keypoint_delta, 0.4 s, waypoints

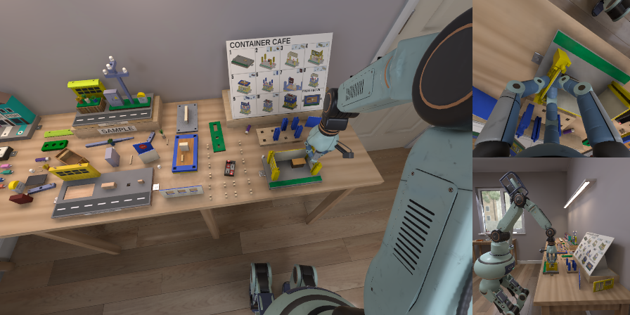R 278 608 393, 4 100 1, -99 4 -12, 1, tips 0 -11 146, 6 4 146, -5 4 146. Base. Camera 1448, 0 84 54, 100 0 0

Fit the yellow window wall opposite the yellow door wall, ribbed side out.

R500504494496500510504500512t500510495i489493493m511492492
